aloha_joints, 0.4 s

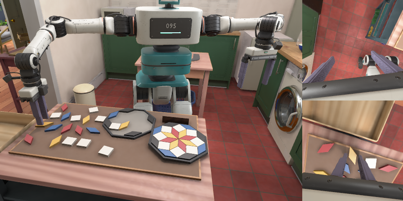R joints 106 83 -122 81 -86 75 -88, 391 -586 43, 0 0 -100, -99 11 0, 38. L joints 116 81 -107 123 -82 94 -127, 350 360 166, 0 0 -100, 20 -98 0, 128. Torso joints 255. Base. Camera 1180 -199 545, -88 9 -48, 10 100 1
[2.016, 1.415, -1.872, 2.146, -1.436, 1.648, -2.216, 1.00, 1.850, 1.456, -2.125, 1.410, -1.493, 1.302, -1.530, 0.29, 0.255, 0.000, 0.000, 0.000]

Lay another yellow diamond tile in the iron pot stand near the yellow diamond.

[2.016, 1.415, -1.872, 2.145, -1.436, 1.648, -2.216, 1.00, 1.836, 1.452, -2.128, 1.406, -1.488, 1.286, -1.540, 0.29, 0.255, 0.000, 0.000, 0.000]
